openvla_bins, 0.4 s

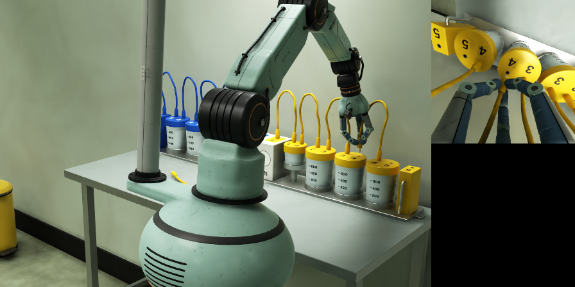R 440 -10 1842, 24 92 30, -59 -10 80, 8, tips 0 -12 144, 9 6 145, -11 7 145. Base. Camera 676, 0 -96 -27

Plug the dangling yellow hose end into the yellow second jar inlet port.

127 124 126 128 128 128 77 127 127 129 128 128 129 127 126 127 128 128 128
